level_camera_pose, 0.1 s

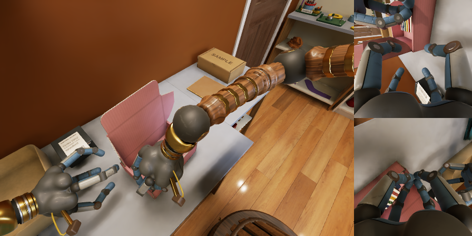R -105 525 167, -47 86 -18, -82 -35 45, 4, tips 0 -8 175, 15 1 179, 1 15 179, -12 2 177. L -240 510 205, 54 53 65, 30 60 -74, 87, tips 0 54 179, 53 0 179, 0 -53 179, -54 0 179. Base. Camera 623, -1 77 64, 100 1 0
R474631292453586482418465545004t500500500i500500500m500500500r500500500 L440627301554553565530560426087t500500500i500500500m500500500r500500500 B500500500

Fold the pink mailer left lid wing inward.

R473635292453587483418465545024t500479510i500499500m499500500r493492504 L444627303554553565530560426087r501500500
